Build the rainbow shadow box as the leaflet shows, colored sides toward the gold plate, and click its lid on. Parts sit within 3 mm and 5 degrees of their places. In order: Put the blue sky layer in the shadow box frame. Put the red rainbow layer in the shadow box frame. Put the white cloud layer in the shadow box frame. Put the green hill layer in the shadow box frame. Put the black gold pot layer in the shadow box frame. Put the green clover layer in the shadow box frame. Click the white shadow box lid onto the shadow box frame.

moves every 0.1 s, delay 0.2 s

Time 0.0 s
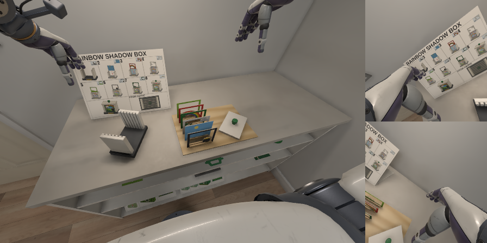C548 R557532368500600500474500597096t515488623i521606624m504606625r487607622l472604602e616501282 L411550353500600500526500403096t515512623i521394624m504394625r487393622l472396602e376544271

hold
B500495500
B500481500
B500465500
B500456500
B500458500
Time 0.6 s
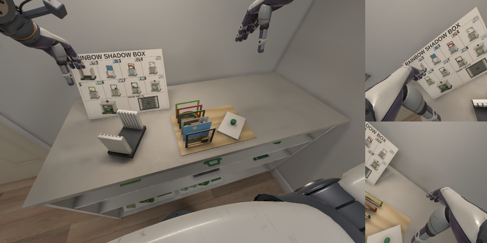C548 R557532368501600500474500597096t515488623i521606624m504606625r487607622l472604602e617501282 L412551353501600500526500403096t515512623i521394624m504394625r487393622l472396602e378544271

B500469500
B500486500
hold
hold
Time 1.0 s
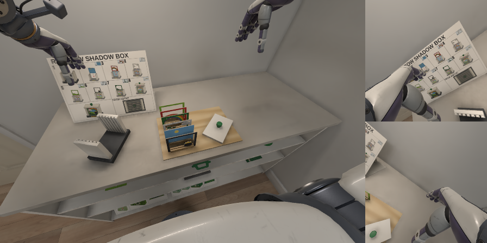C548 R557533368499600500474500597096t515488623i521606624m504606625r487607622l472604602e613501281 L411550353499600500526500403096t515512623i521394624m504394625r487393622l472396602e373544270

hold
hold
hold
hold
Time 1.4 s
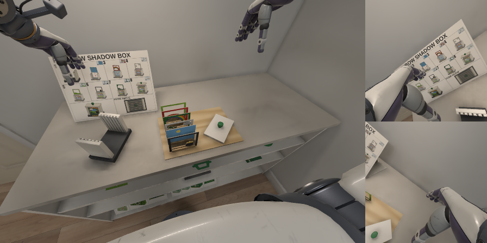C548 R557532368500600500474500597096t515488623i521606624m504606625r487607622l472604602e616501282 L412550353500600500526500403096t515512623i521394624m504394625r487393622l472396602e376544271

hold
hold
hold
hold
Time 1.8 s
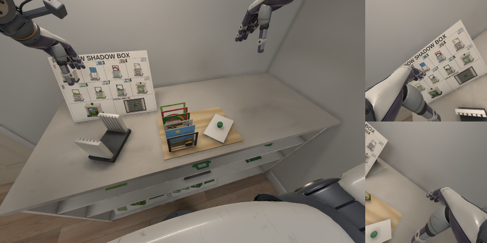C548 R557532368500600500474500597096t515488623i521606624m504606625r487607622l472604602e616501282 L412550353500600500526500403096t515512623i521394624m504394625r487393622l472396602e376544271

hold
Li501500500r500511501l500502501
Li502500500m501500500r500542494l502524507
Lm502500500r502564467l506554496
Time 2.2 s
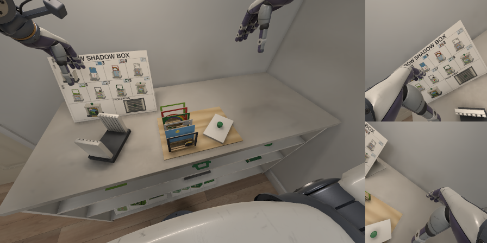C548 R557532368500600500474500597096t515488623i521606624m504606625r487607622l472604602e615501282 L411550353500600500526500403096t515512623i521394624m504394625r487393622l472396602e376544271

Li502500500r503553448l507562468
Lr502525452l504540454
Ll502513464
hold
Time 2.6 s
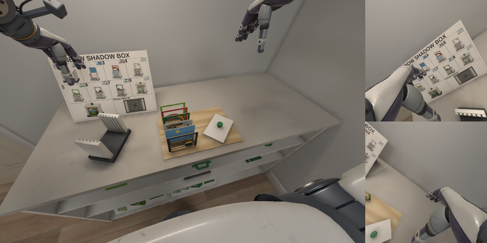C548 R557532368500600500474500597096t515488623i521606624m504606625r487607622l472604602e615501282 L411550353500600500526500403096t515512623i523395624m506394625r490460582l478458588e376544271

Lt500499500i500501500m500501500r500500497l501500494
L504502499t500488501i500515501m500512500
L511504497
L521507494t500485501i500513500m500512500
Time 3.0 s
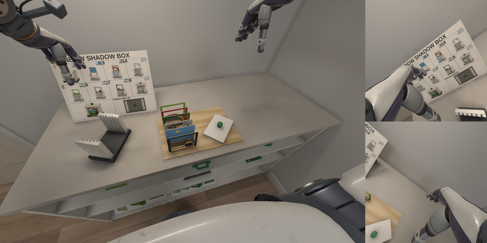C548 R557532368500600500474500597096t515488623i521606624m504606625r487607622l472604602e616501282 L412550353500600500526500403096t515511623i524396625m506394625r490460566l479461562e376544271

L530510491t500487500i500511500m500512500
L538513489t500486500i500512500m500512500
L542514487t500487500i500512500m500512500
L543515487t500488500i500512500m500512500
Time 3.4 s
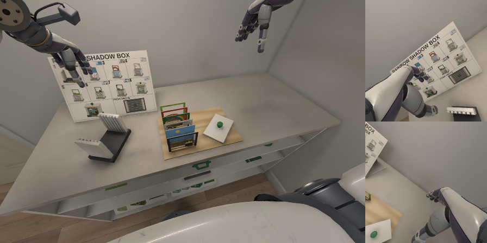C548 R557532368500600500474500597096t515488623i521606624m504606625r487607622l472604602e616501282 L420553350500600500526500403066t515494624i524414625m506411625r490460566l479461560e377545272

L544515487t500490500i500512500m500512500
L545516487t500491500i500505500m500512500
L545515487t500493500i500505500m500505500e514496516
L544515486t500498500m500505500e514489514
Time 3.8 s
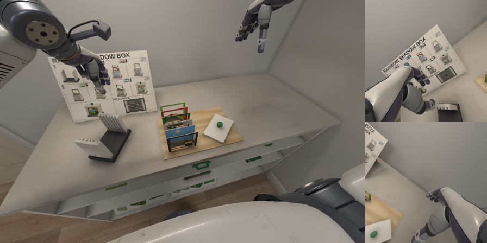C548 R557532368500600500474500597096t515488623i521606624m504606625r487607622l472604602e616501282 L436559345500600501526500403037t515480624i524429625m506426625r490460566l479461560e380547277

L545514486i500501500m500501500e516482514
L544515486t500493498i499504499m500505498r500500499l500499498e518483515
L544515487t500499500i500501500m500501500r500500501l500500499e521485517
L544515487500501500500t501493499i500504499m500504499r500500499l500500499e524486518
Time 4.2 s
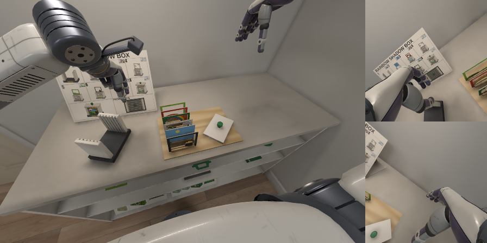C548 R557532368500600500474500597096t515488623i521606624m504606625r487607622l472604602e616501282 L453565340500600500526500403029t515476624i524432625m506432625r490460566l479461560e386543283

L545515487t501489497i500506498m500506498r500500497l501500497e528484519
L545515487t500501500i500499500m501499500r500500501l501500500e529486519
L544515487t499505501e532484518
L544515487r500500502l500500502e535486518
